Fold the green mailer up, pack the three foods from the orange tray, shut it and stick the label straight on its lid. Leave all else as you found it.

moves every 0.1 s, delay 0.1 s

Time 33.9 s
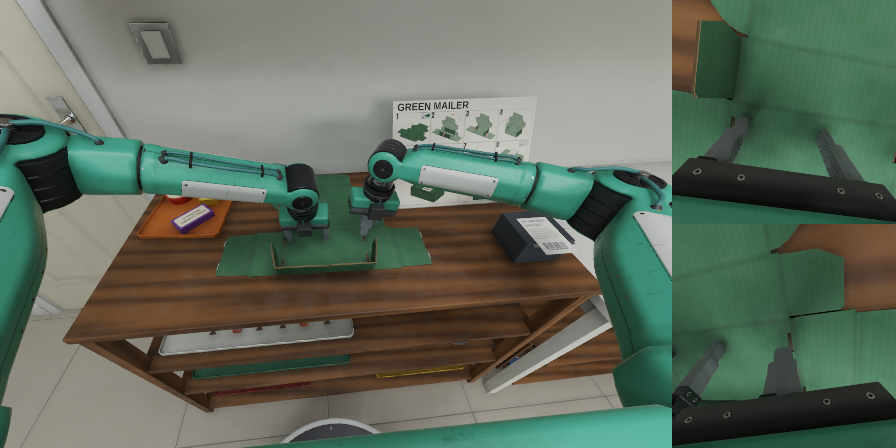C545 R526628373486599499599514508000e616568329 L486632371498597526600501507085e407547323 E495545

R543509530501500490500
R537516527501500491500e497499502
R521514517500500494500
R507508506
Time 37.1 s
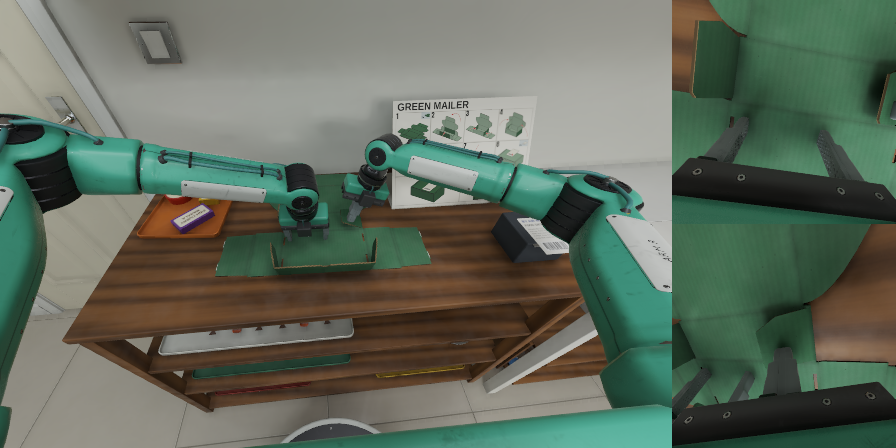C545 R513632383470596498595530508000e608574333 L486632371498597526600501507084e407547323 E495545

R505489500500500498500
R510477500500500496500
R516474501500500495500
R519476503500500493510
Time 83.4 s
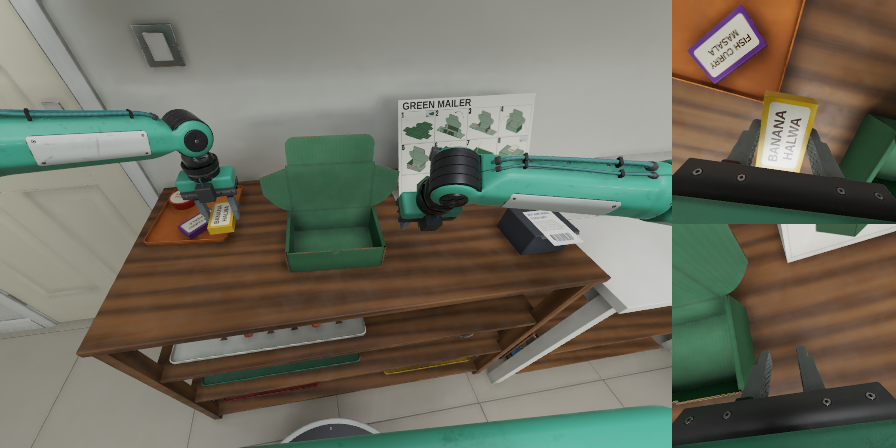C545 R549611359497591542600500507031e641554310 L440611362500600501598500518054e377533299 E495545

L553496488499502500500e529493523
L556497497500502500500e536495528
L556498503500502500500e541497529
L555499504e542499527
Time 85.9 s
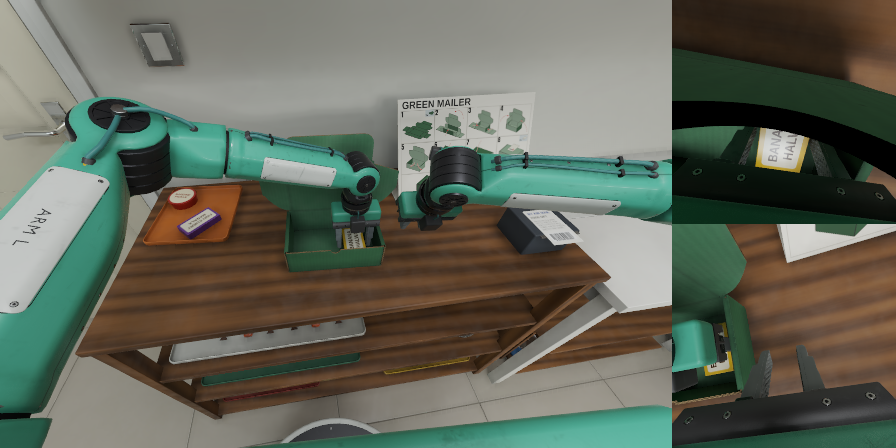C545 R549611359497591542600500507031e640554310 L516632364500600500600500510067e437544329 E495545

L499498499
L499497499
L499485499
L499465499
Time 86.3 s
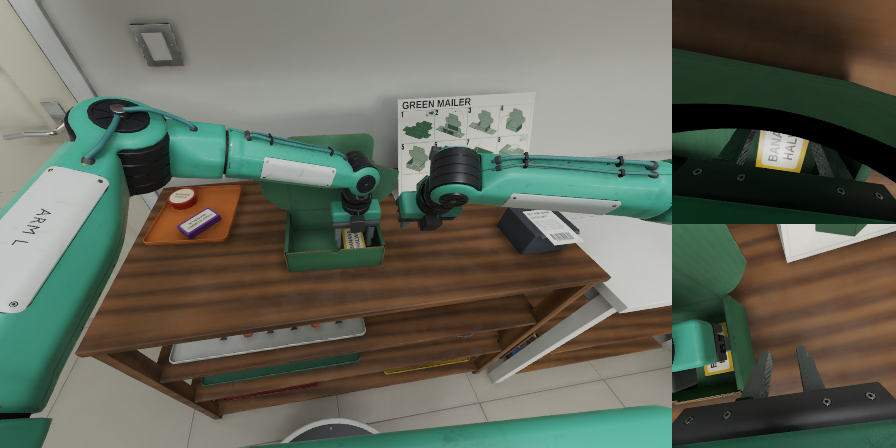C545 R549611359497591542600500507031e640554310 L516630364500600500600500510067e436543328 E495545

L497451499e494474494
L493447498501501500500e491472493
L481458496500502500503e480478492
L463476494500504500500e466487491
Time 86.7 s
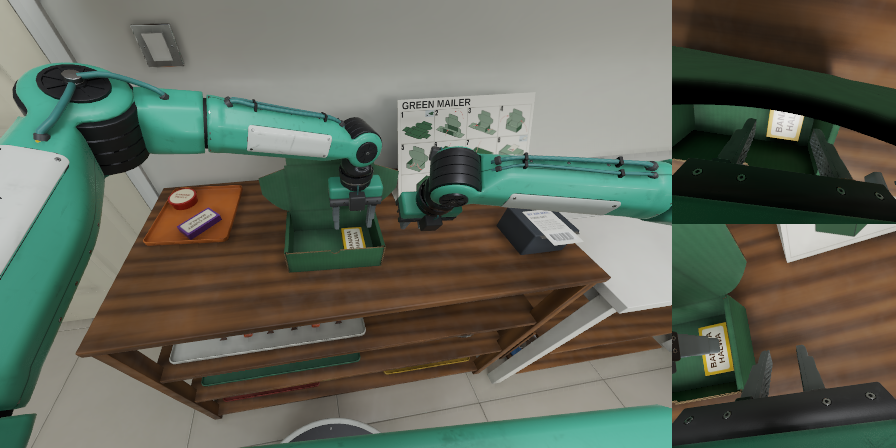C545 R549611359497591542600500507031e640554310 L513611364500600500600500508067e431532325 E495545

L450491492500506500504e455493489
L446497491500507500500e452498488
L447500491500507500500e455501487
L447501491499506500500e454502484
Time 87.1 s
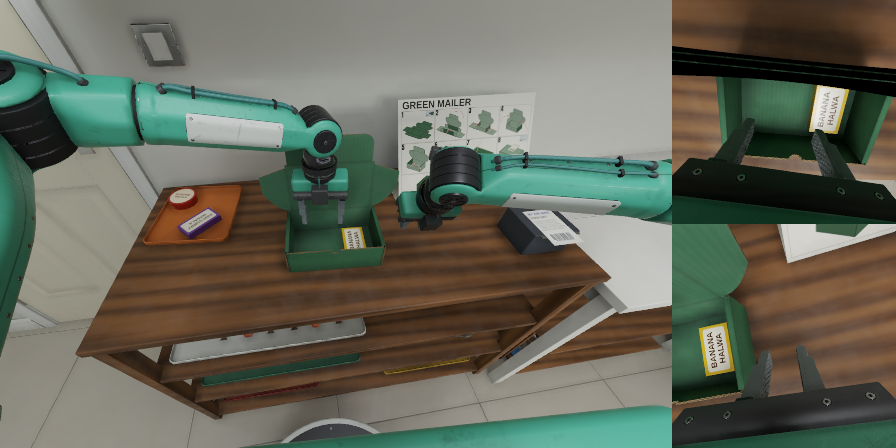C545 R549611359497591542600500507031e640554310 L494608361500600501600500500071e416530321 E495545

L448500491499506500504e457502482
L447500491500506500500e457503479
L446501492500507501500e458506478
L447501494500507501500e461506477
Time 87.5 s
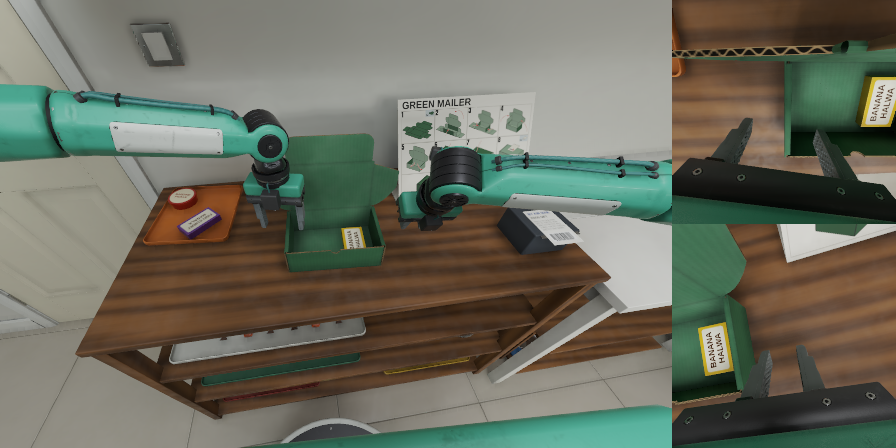C545 R549610359497591542600500507031e640554310 L472609357501600500600499491075e396530313 E495545

L448502500500508500503e464508477
L449504507500510500500e470510480
L451507514500511501500e477512485
L453508521500512501500e483513489
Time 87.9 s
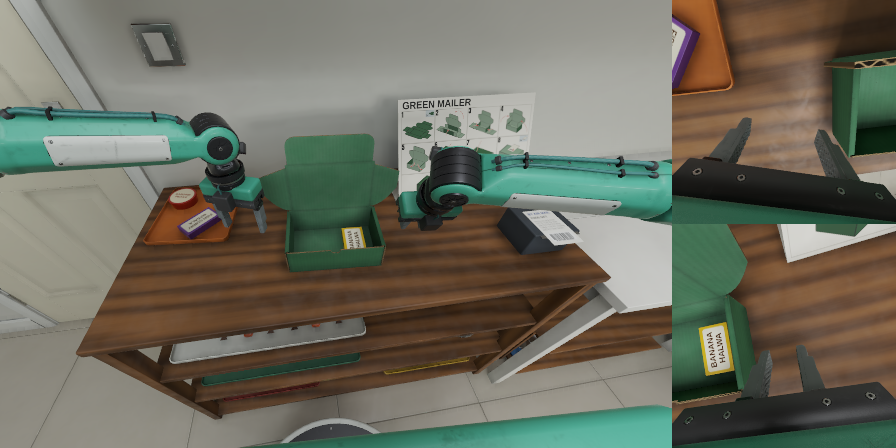C545 R549611359497591542600500507031e641554310 L447611360500600500597500475078e378535301 E495545

L454509525500513500500e487513492
L456509526500513500500
L455509526500513500500
L455510526500513501500
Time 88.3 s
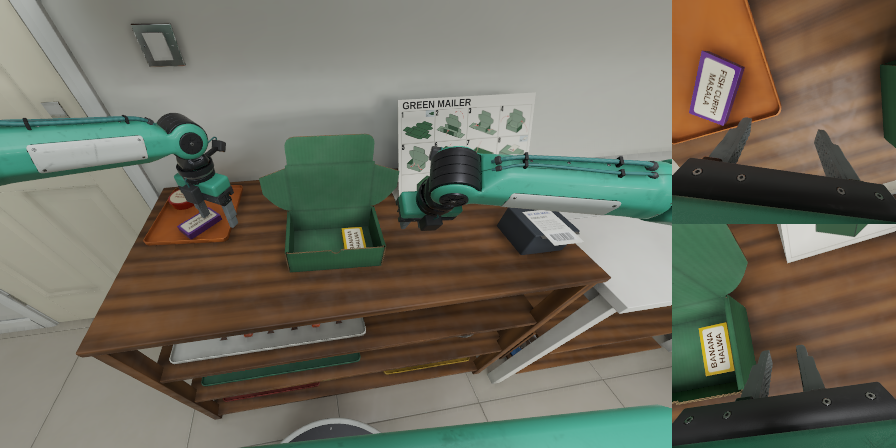C545 R549611359497591542600500507031e641554310 L428615370501600499590499457078e373540298 E495545

L456509526501513501500e498511501
L457509526501514500500e500509502
L466506520501511500500
L483503509
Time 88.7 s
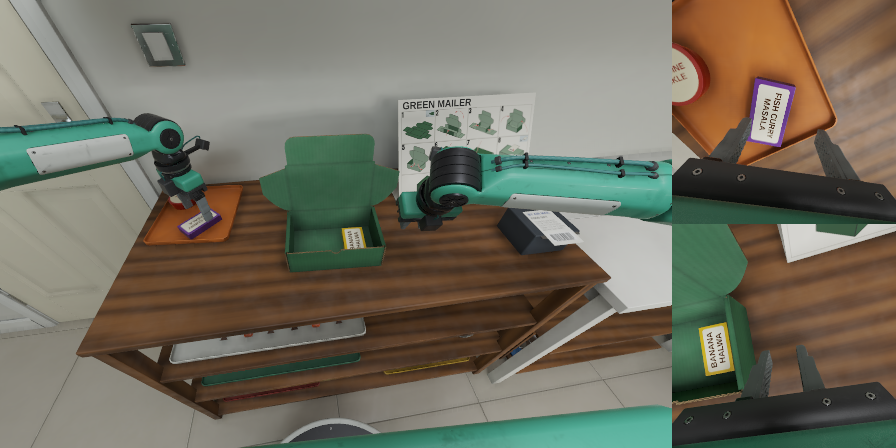C545 R549611359497591542600500507031e641554310 L411619380501600500582499442078e372544297 E495545

hold
L501498499
hold
hold
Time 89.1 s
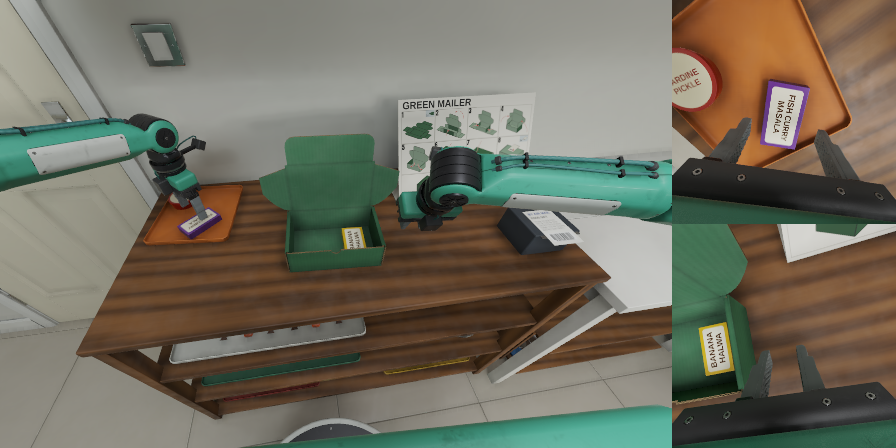C545 R549611359497591542600500507031e641554310 L409620381500600500580500441078e372545298 E495545

hold
L501499500
hold
L501499500
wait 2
L500509498
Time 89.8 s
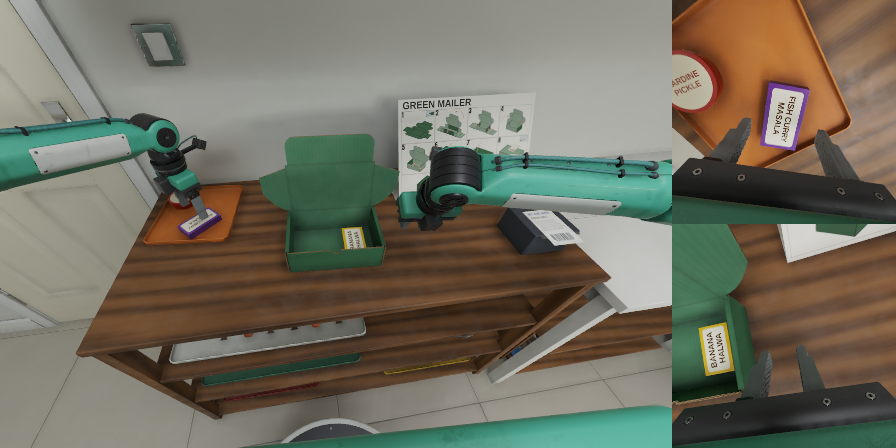C545 R549611359497591542600500507031e641554310 L409620382500600500581500441078e372545298 E495545

L499520498
L499526498
L499524499
L500516499
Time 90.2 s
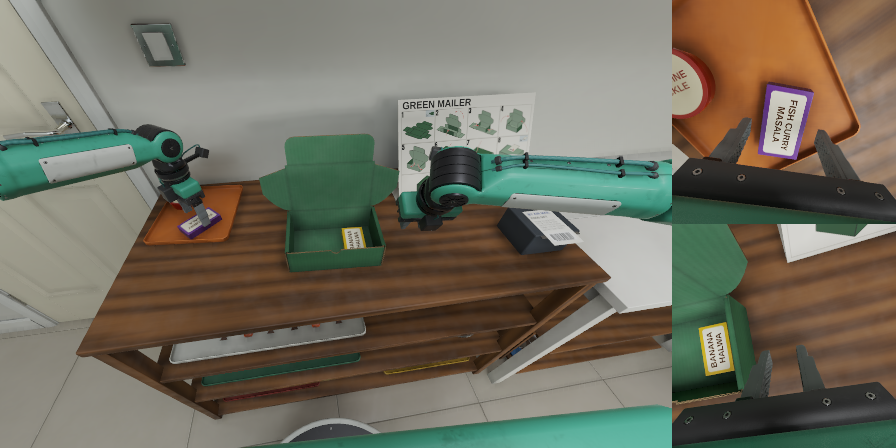C545 R549611359497591542600500507031e641554310 L409628381500600500580500441078e372550299 E495545

L501507499
L501502499
hold
hold
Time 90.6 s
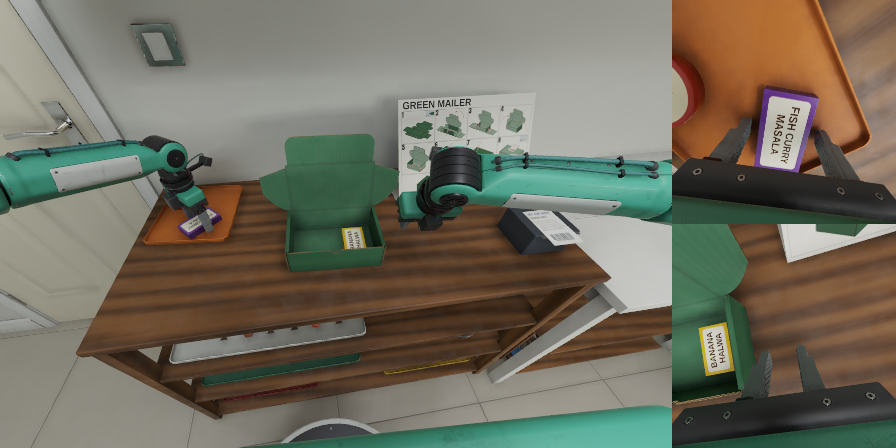C545 R549611359497591542600500507031e641554310 L409632381500600500581500441078e372551299 E495545

L500499499500501500473
hold
L500499499500500500500
hold
hold
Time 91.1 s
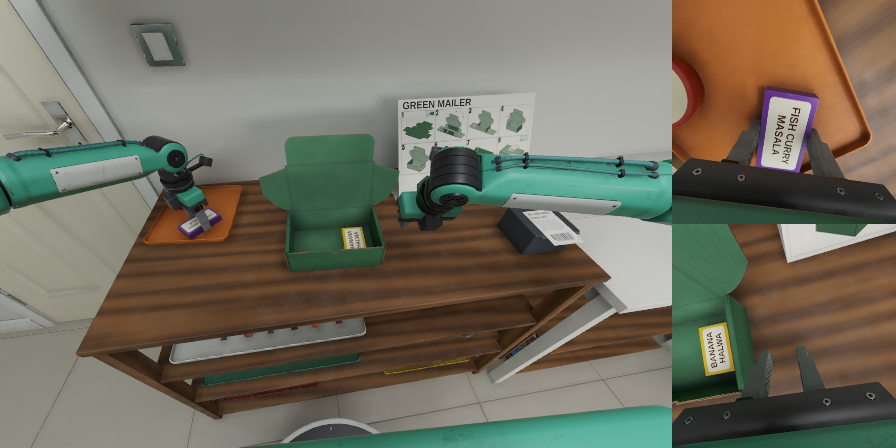C545 R549611359497591542600500507031e641554310 L409632381500600500580500440054e372551299 E495545

hold
L500488499e502493501
L500470499e501484498
L500466499e500486497
L500481498
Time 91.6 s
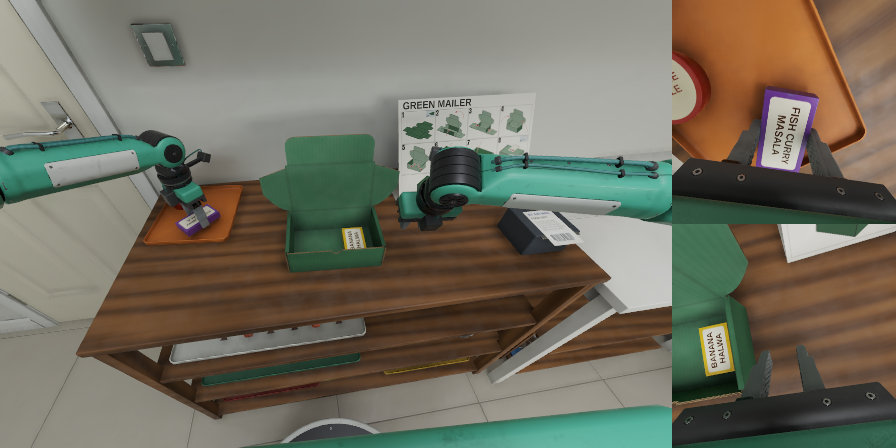C545 R549611359497591542600500507031e641554310 L409624381500600500580500440054e372546298 E495545

hold
hold
hold
L520493488500494500500
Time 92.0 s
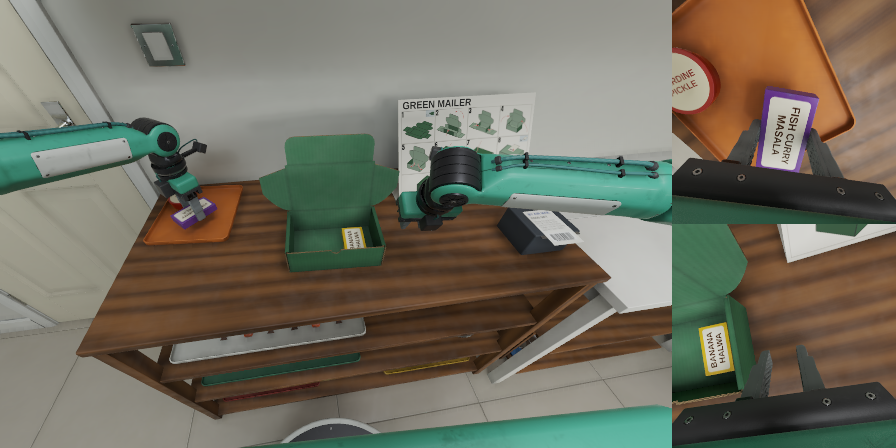C545 R549611359497591542600500507031e641554310 L409622381500600500580500440054e372546298 E495545

L539488476500489500500
L548485471500487500500e504487501
L547486471500486500500e507485503
L547487472500486500500
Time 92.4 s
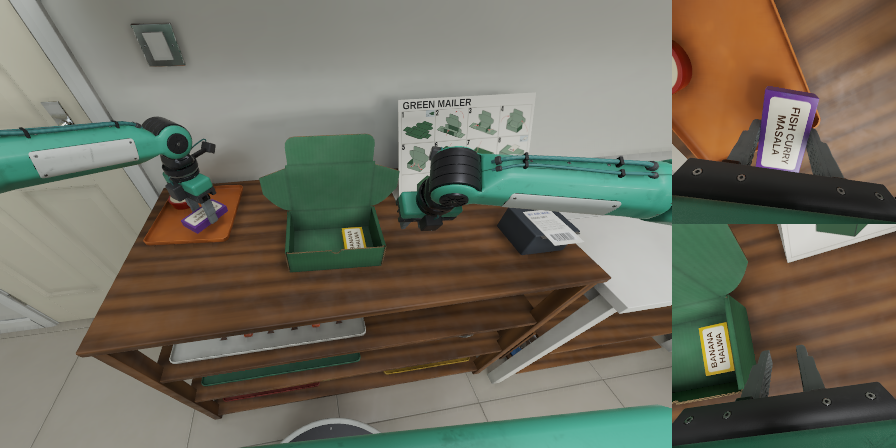C545 R549611359497591542600500507031e641554310 L424618372500600500588500453054e373541298 E495545

L546487472500487500500
L546487472500487500500
L548487473499487500500e517487512
L549488479499487499500e523486516
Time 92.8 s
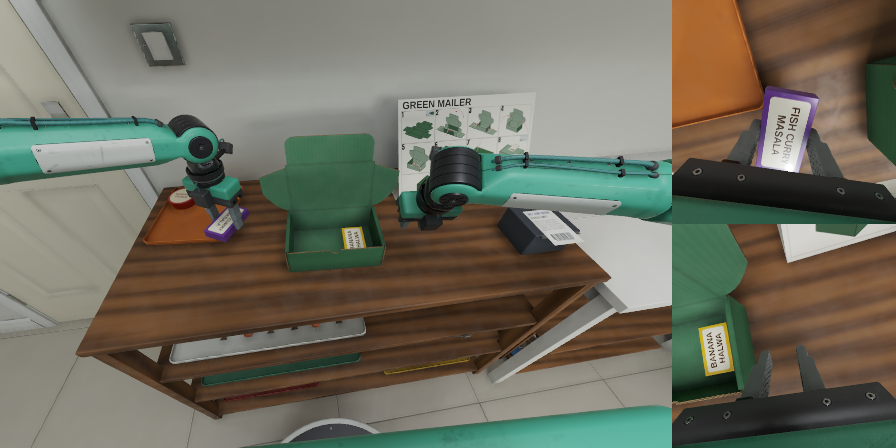C545 R549610359497591542600500507031e641553310 L445612361499600501596501472054e378535301 E495545

L551491485500488499500e529488520
L554495493500490500500e536493525
L554497501500492500500e541496527
L554498505500493500500e546498527
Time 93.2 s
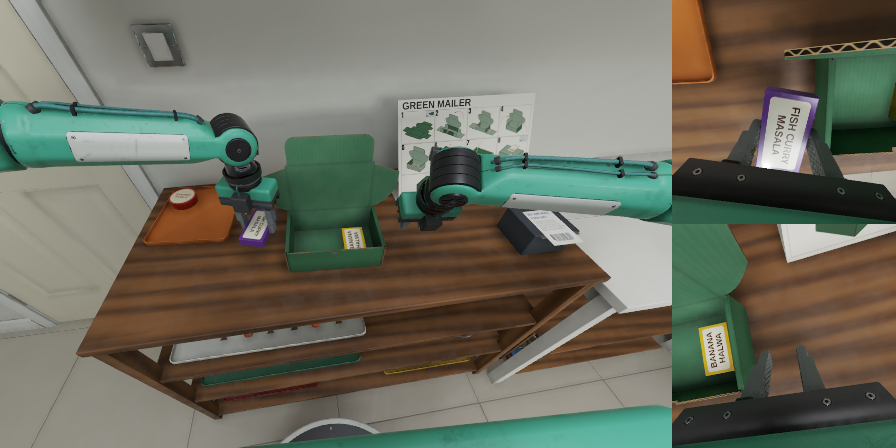C545 R549611359497591542600500507031e640554310 L467609357499600500599501488054e393531311 E495545

L553498506500493499500e546499524
L554499507500494499500e548500522
L553499508500494499500
L555499508500493500500
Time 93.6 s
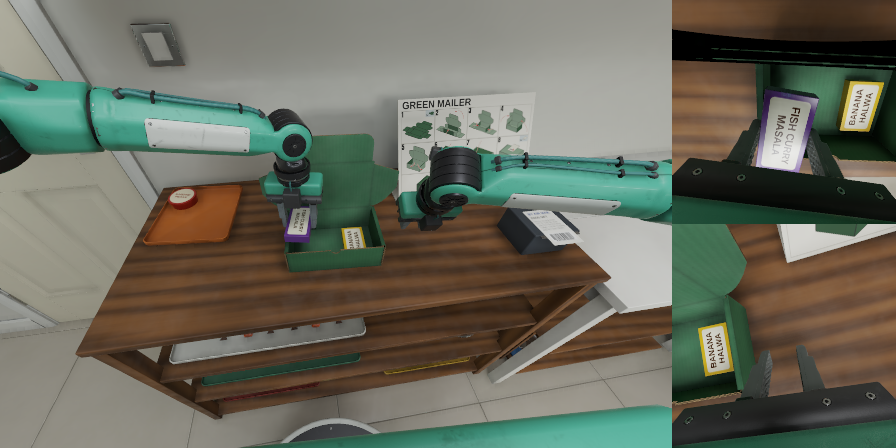C545 R549611359497591542600500507031e640554310 L490609360500600500600500498054e412530320 E495545

L554500507501493500500
L549506506501494500500e548508512
L543515506501495499500e544512510
L525531504500497499500e528521509
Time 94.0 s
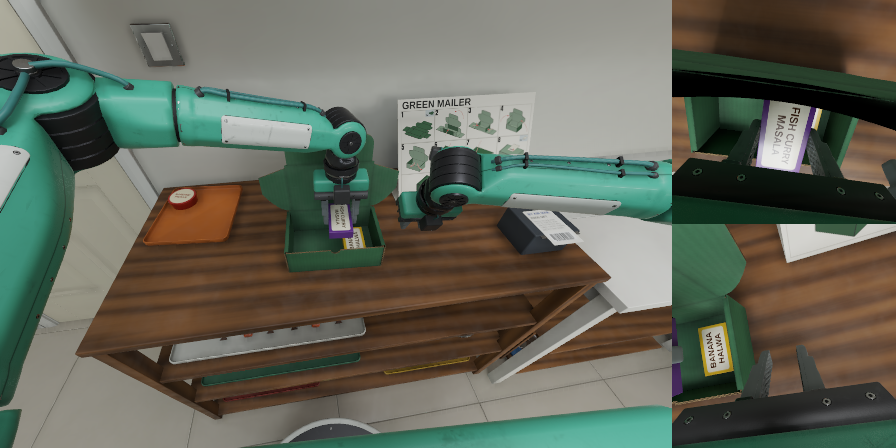C545 R549611359497591542600500507031e640554310 L512611364499600500600501508054e433533326 E495545

L508544501e514527508
L498535499
L498517498
hold
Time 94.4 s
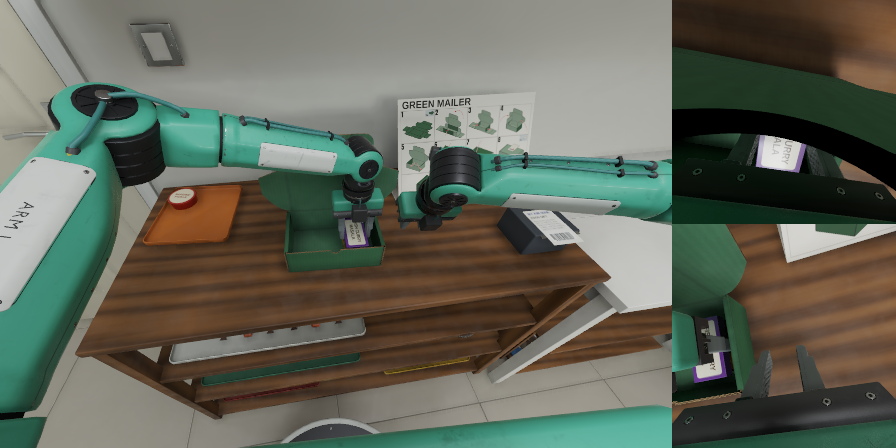C545 R549611359497591542600500507031e640553310 L517626364500600499600500509054e436541328 E495545

L500500499
hold
hold
L499500499500500500514
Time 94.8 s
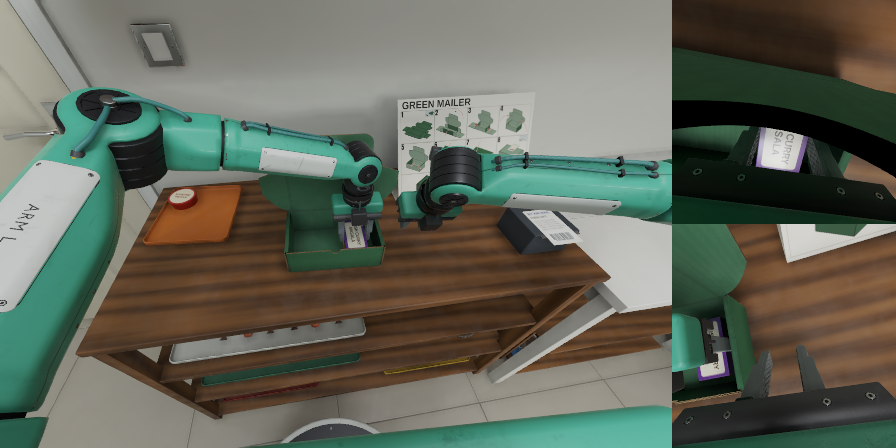C545 R549610359497591542600500507031e640554310 L517626365500600500600500509054e436541328 E495545

hold
L499499499
hold
hold
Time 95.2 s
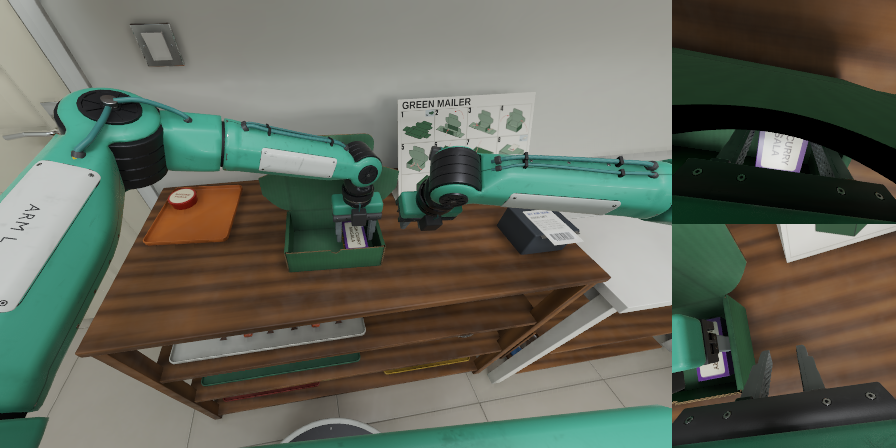C545 R549611359497591542600500507031e640554310 L517627364500600500600500509068e436542328 E495545

L499498499
L499494499
L499475499
L496457499501500500504
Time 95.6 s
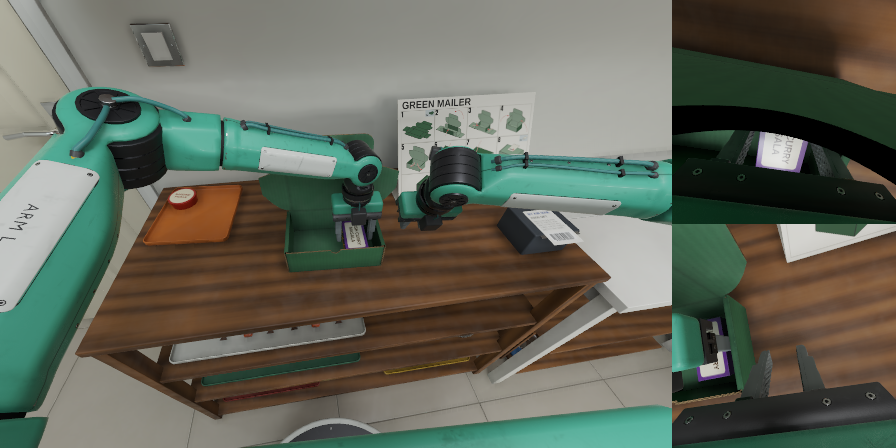C545 R549611359497591542600500507031e640554310 L517625364500600500600500509068e436539328 E495545

L484456497e483475492
L469466494500500500506e471480491
L456481492e460488490
L448494491500500500507e454494488
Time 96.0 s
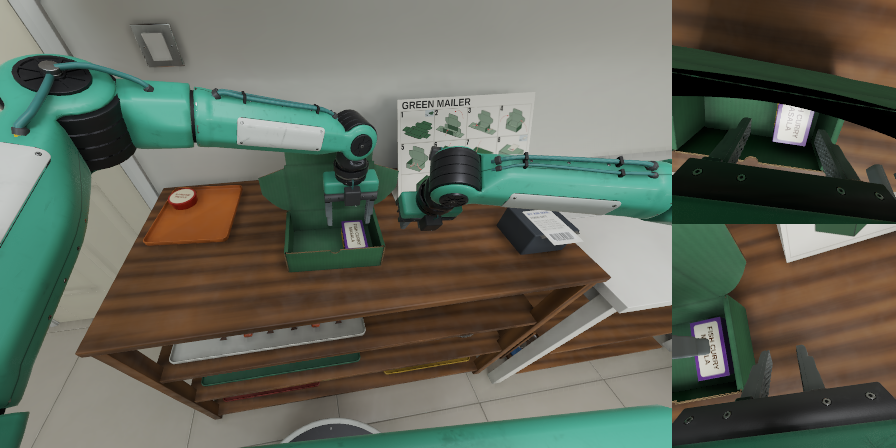C545 R549611359497591542600500507031e640554310 L508608363500600500600500509078e423530324 E495545

L446500491e453497486
L446500491499500500506e454499484
L446500491e455500482
L445501490500500500507e456502480
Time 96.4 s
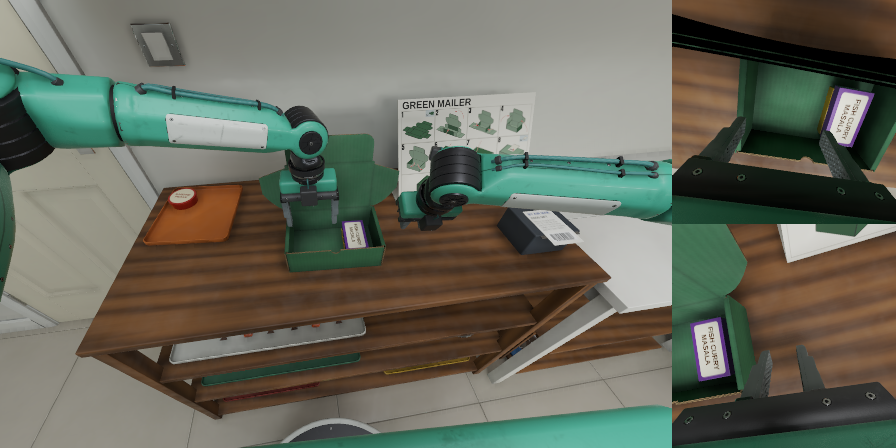C545 R549610359497591542600500507031e640554310 L486608359500600500600500509091e403529316 E495545

L445500491e456502477
L446500494500499500503e459504476
L447501500499496501500e465506478
L447503508499493501500e470507480
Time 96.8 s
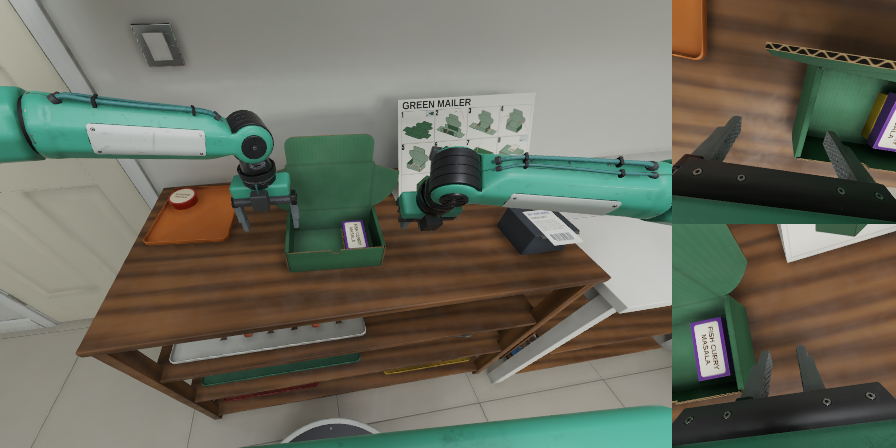C545 R549610359497591542600500507031e640554310 L462609357501600500599499511101e385530306 E495545

L451504518500490500500
L453505526500487500500
L457506530500485501500
L457506533500484501500
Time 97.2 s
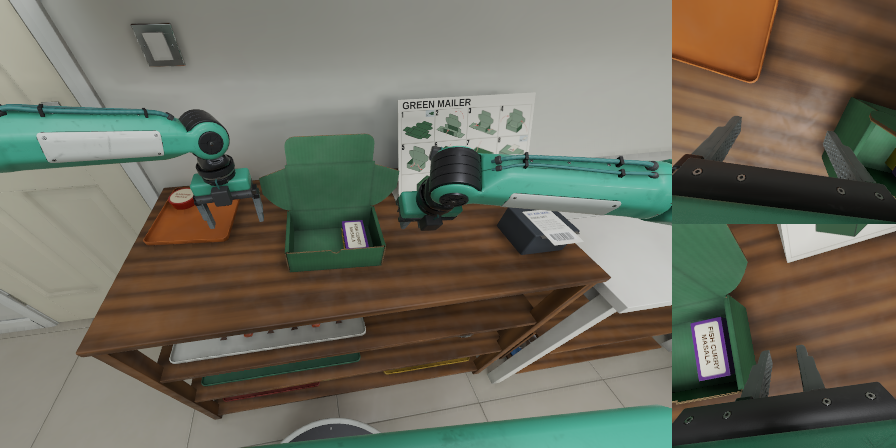C545 R549610359497591542600500507031e641554310 L442611365501600500596500527101e378534301 E495545

L458505532501484500500e499507502
L458505532501484500500
L458505533501484501500
L459506533500485501500
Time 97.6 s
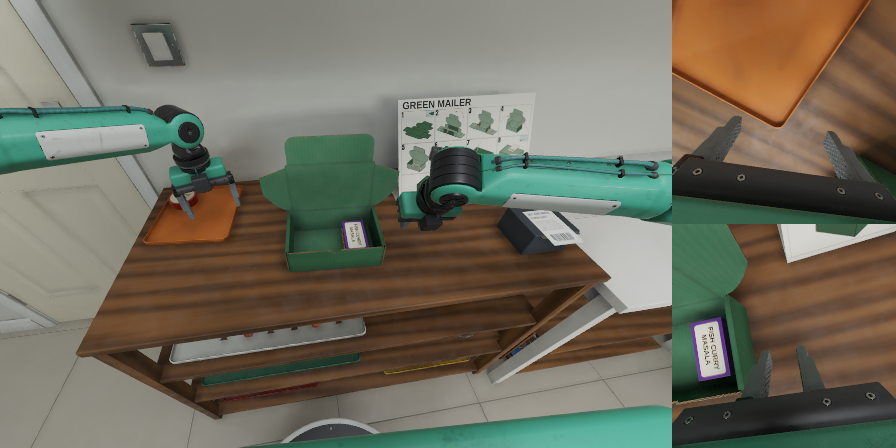C545 R549611359497591542600500507031e641554310 L425614377501600500589500546101e377537300 E495545

L459506533500485500500
L458505532501485500500e511511513
L458505532501484501500
L459505533501484501500
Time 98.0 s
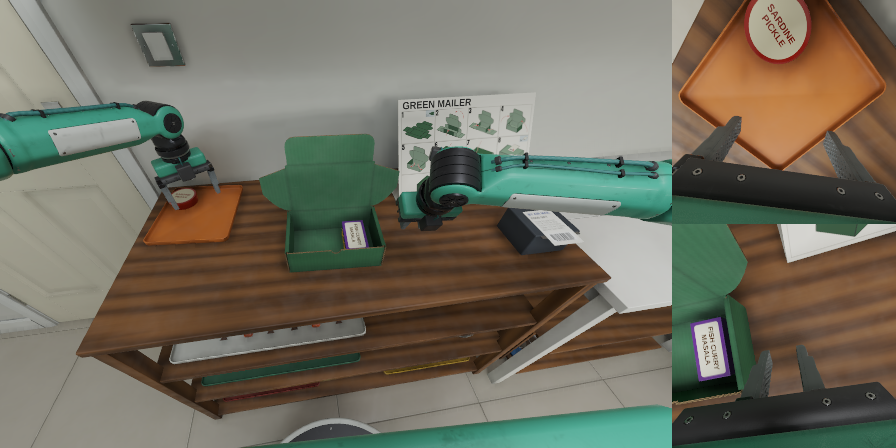C545 R549611359497591542600500507031e641554310 L405617393500600500574500567101e381543306 E495545

L458506534501484500500
L461505531501486500500
L476503518501491501500
hold
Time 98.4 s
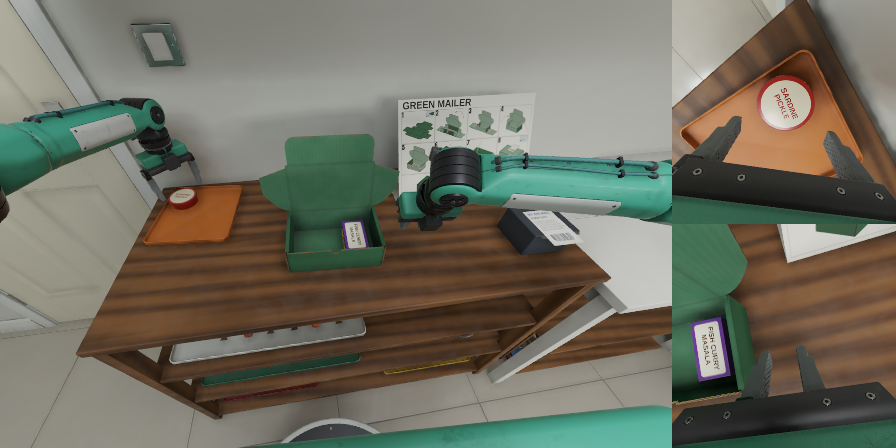C545 R549611359497591542600500507031e641554310 L387620406501600500558500582101e390551313 E495545

hold
L501498499
L501499500500500500500
L501500499
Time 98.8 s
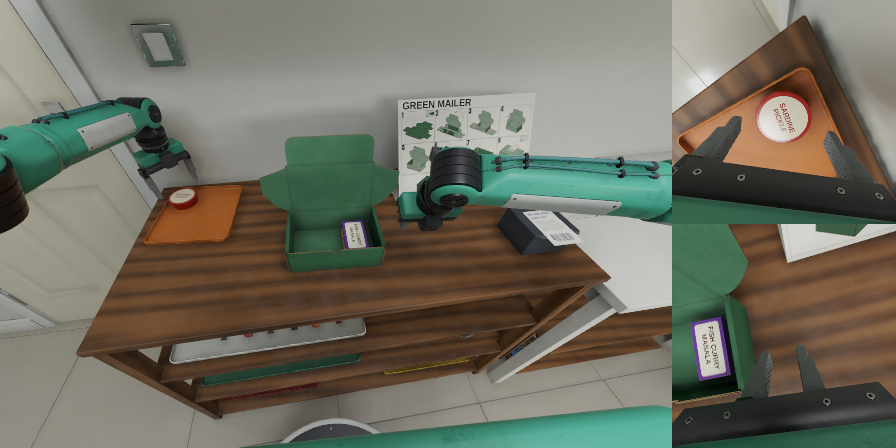C545 R549611359497591542600500507031e641554310 L387619407500600500557500582101e390551314 E495545

hold
hold
L500498498
L500498498
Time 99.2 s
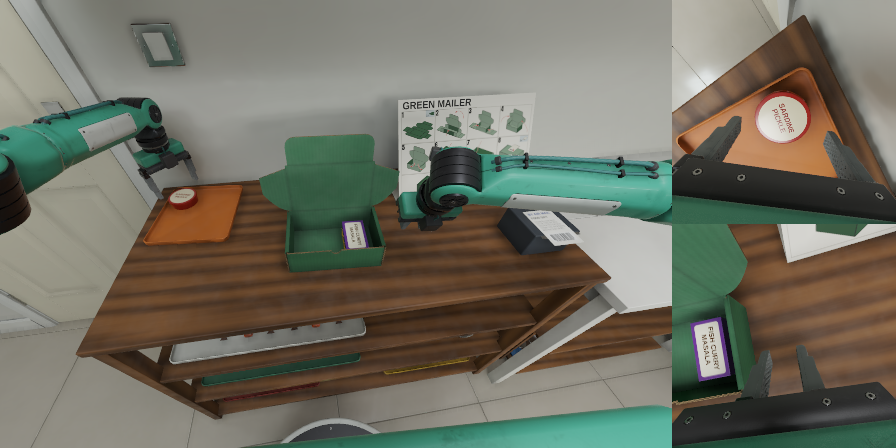C545 R549611359497591542600500507031e641554310 L387620407500600500557500582101e390551314 E495545

hold
hold
L500510498500496500496
L500521497500493500500
L500527498500495500500e506514504
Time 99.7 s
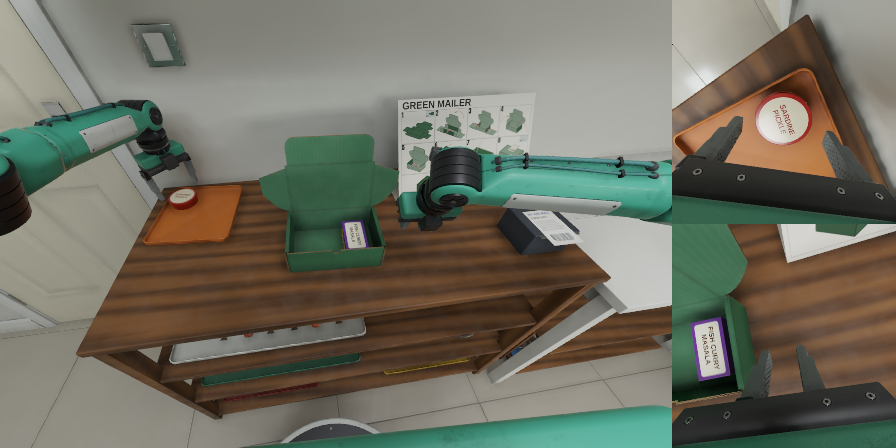C545 R549611359497591542600500507031e641554310 L387624406500600500552500585097e389554314 E495545

L500524499e508513507
L501516498
L500508498
hold
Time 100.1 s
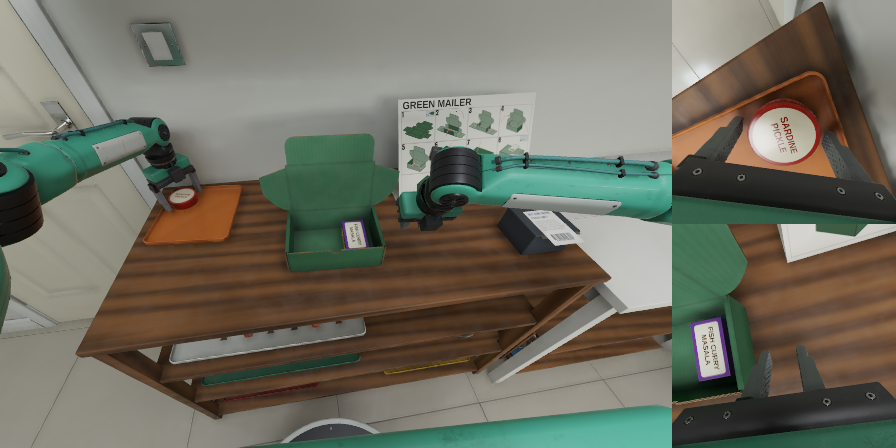C545 R549611359497591542600500507031e641554310 L387632406500600500551500586097e390556314 E495545

hold
L500499499500500500478
hold
hold
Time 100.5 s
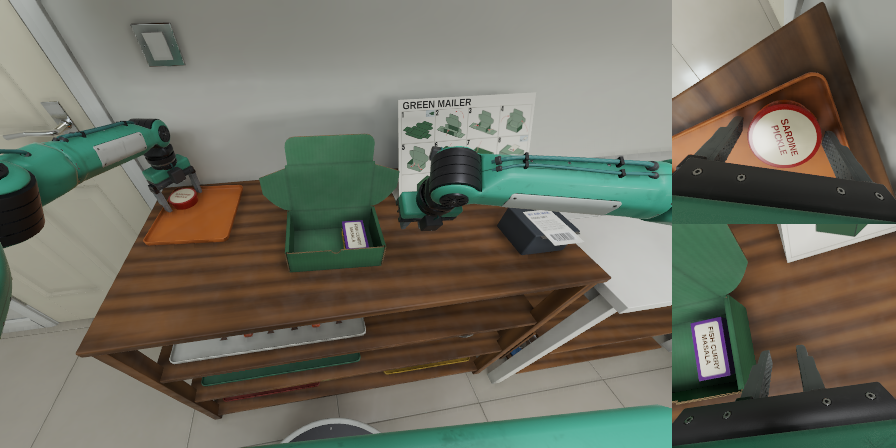C545 R549611359497591542600500507031e641554310 L387632406500600500551500586087e391557315 E495545

hold
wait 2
L501495498
L501479498
L500464499
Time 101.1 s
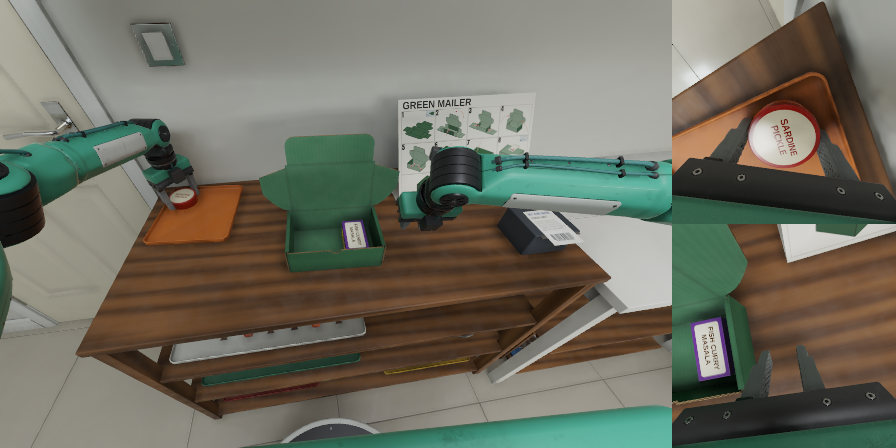C545 R549611359497591542600500507031e641554310 L387631406500600500551500586077e390555314 E495545

L500470499
hold
hold
hold
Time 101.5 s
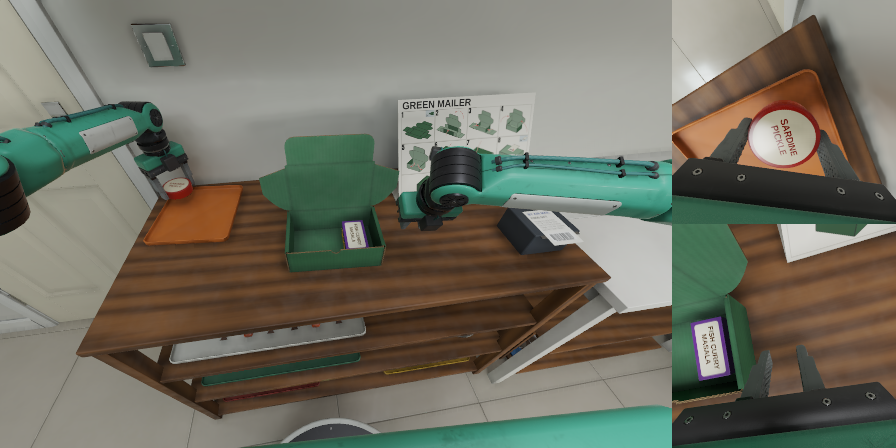C545 R549610359497591542600500507031e641554310 L387622406500600500551500586077e389552314 E495545

hold
hold
L519494484500507500500
L537492470500514500500e477479480
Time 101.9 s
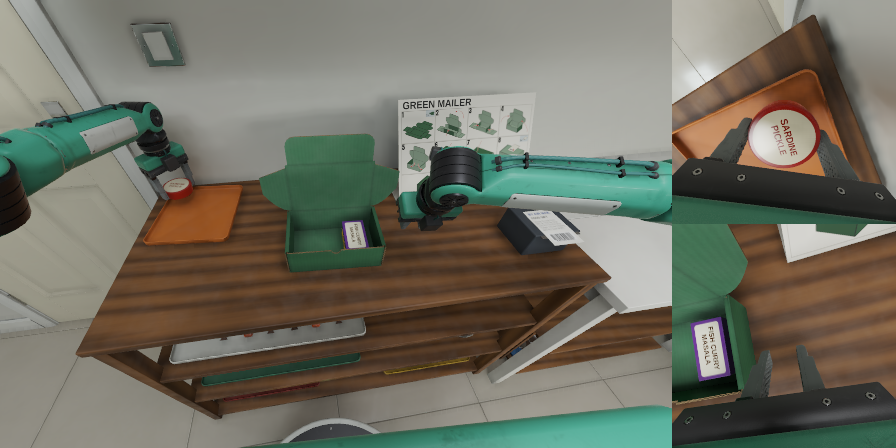C545 R549611359497591542600500507031e641554310 L390622404500600500554500584077e387550312 E495545

L544489463500517500500e479476480
L545490462500518500500
L545491464500518500500
L545491465500518499500
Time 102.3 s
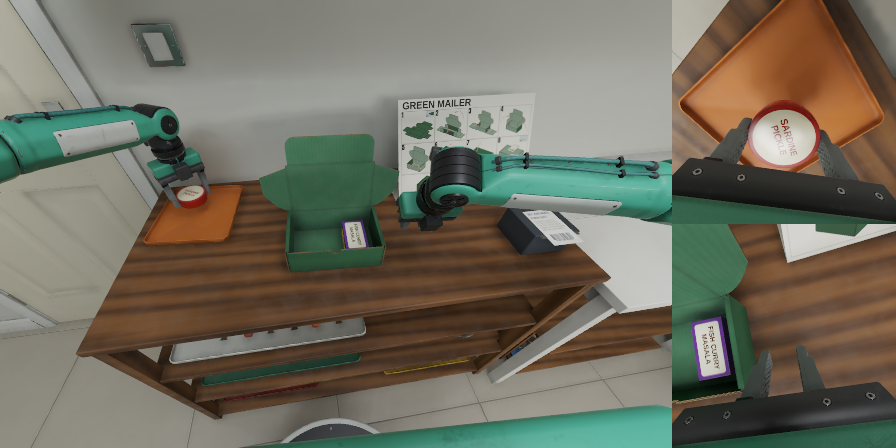C545 R549611359497591542600500507031e641554310 L406618392499600500572500570077e380543305 E495545

L545491464499518499500e496489493
L544490464499518500500e500487496
L545490464500518500500
L545491464500518500500
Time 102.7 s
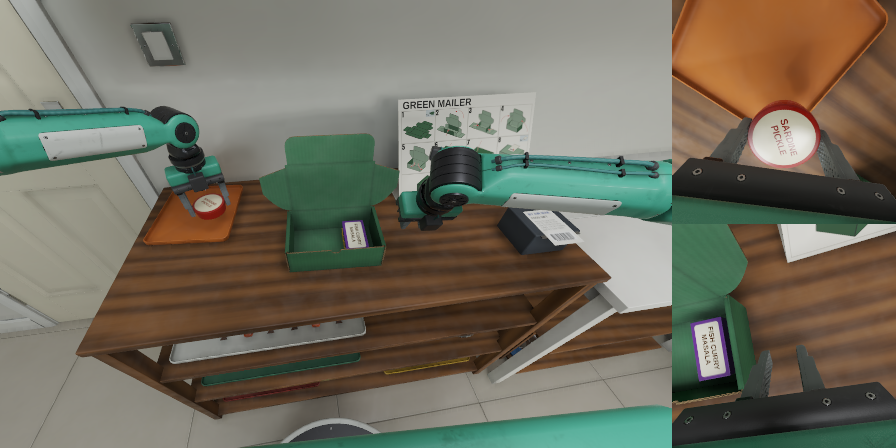C545 R549610359497591542600500507031e641554310 L428614375500600501589500545077e377536300 E495545

L544491465499517500500
L545491465499517499500e509491505
L547491467500517499500e513490508
L548492471500515500500e518491512
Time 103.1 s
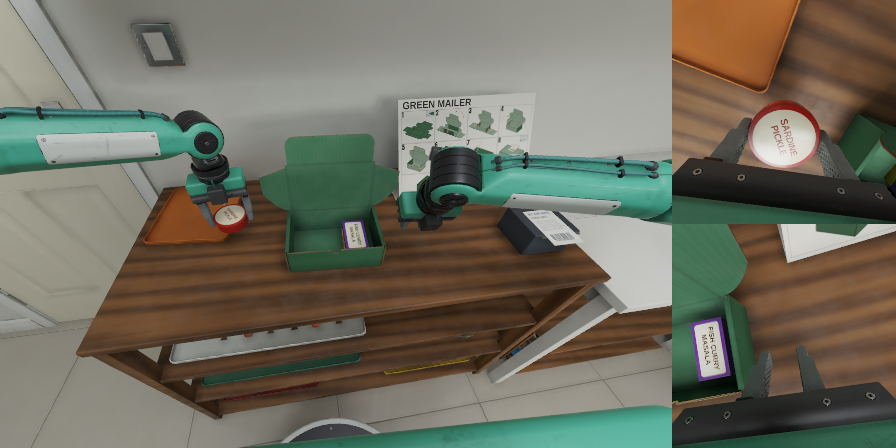C545 R549611359497591542600500507031e641554310 L447611361500600501598500522077e379532301 E495545

L551494481499511500500e527494520
L554496491499508500500e535496525
L555497501e541498527
L555498507e545500527
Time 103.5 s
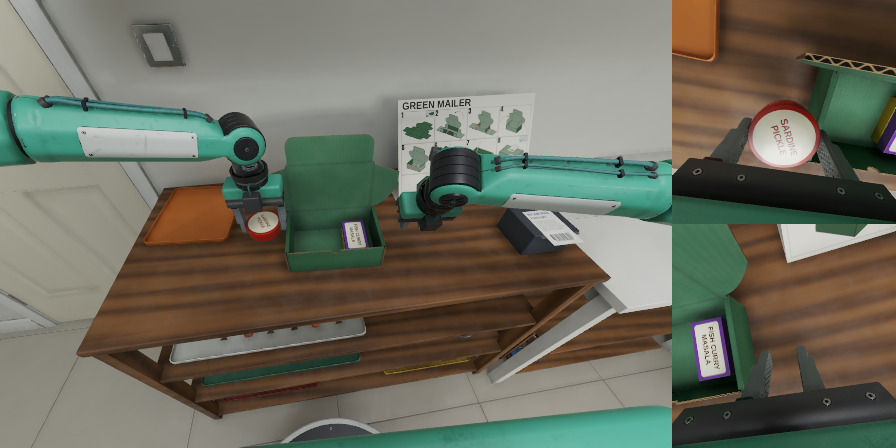C545 R549611359497591542600500507031e640554310 L470609357499600500600501509077e393530311 E495545

L555499509e547501525
L553502509e546504522
L540516507e538512519
L525532504e525520515
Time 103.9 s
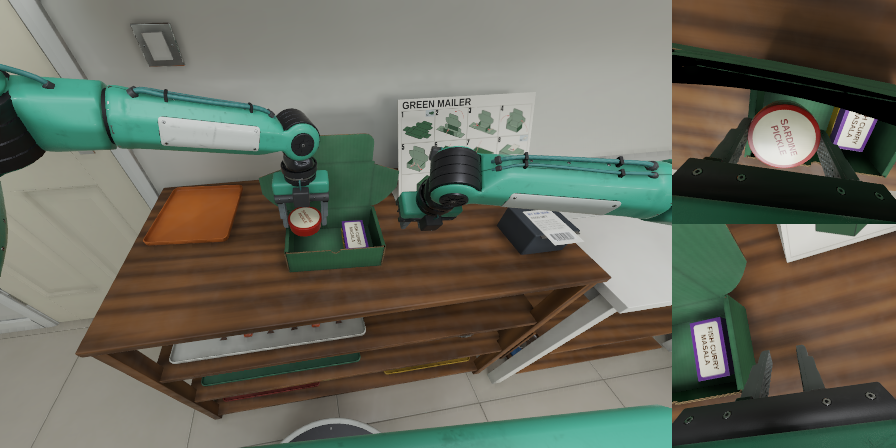C545 R549611359497591542600500507031e640554310 L491612361499600499600501510077e412531320 E495545

L510546501e514526512
L502549500e507527509
L499536499
L499517499
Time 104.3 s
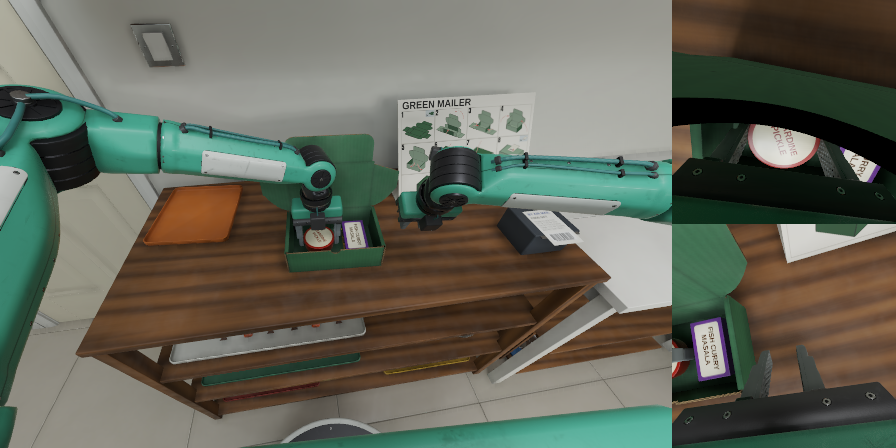C545 R549611359497591542600500507031e640554310 L494631362500600500600500510077e417541324 E495545

hold
hold
L498499499
hold
hold
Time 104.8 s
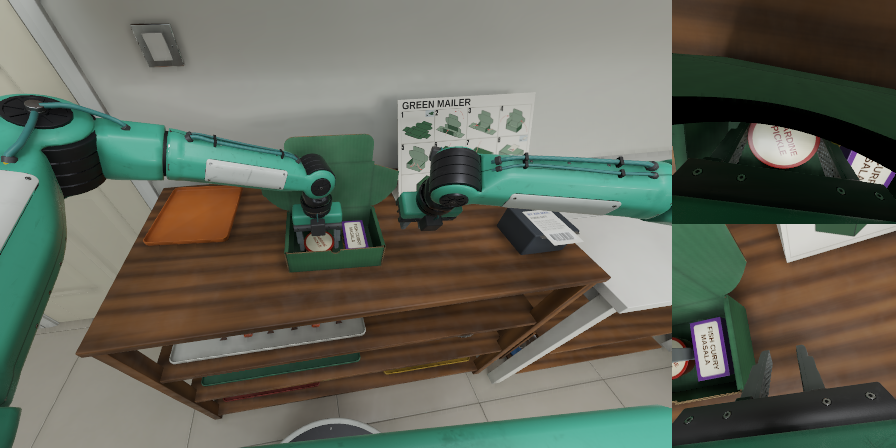C545 R549611359497591542600500507031e640554310 L494632362500600500600500510077e416542325 E495545

hold
hold
L498500500
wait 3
L499500499500500499515
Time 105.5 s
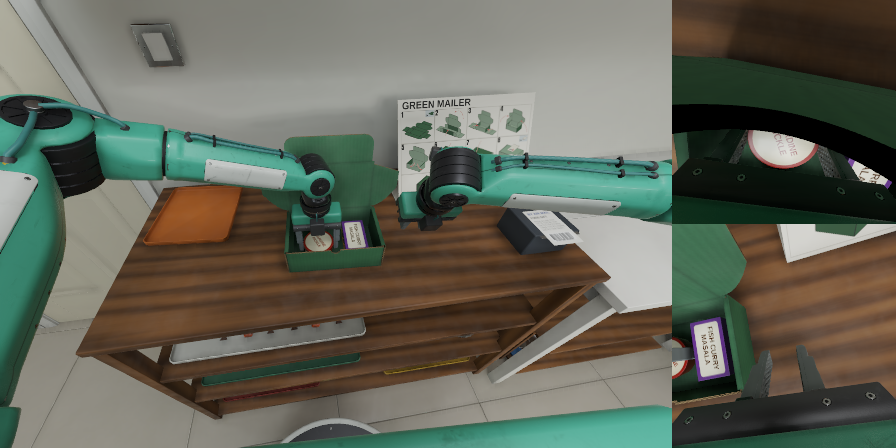C545 R549611359497591542600500507031e640554310 L494632362500600500600500510077e416542325 E495545

hold
hold
hold
L500498499
hold
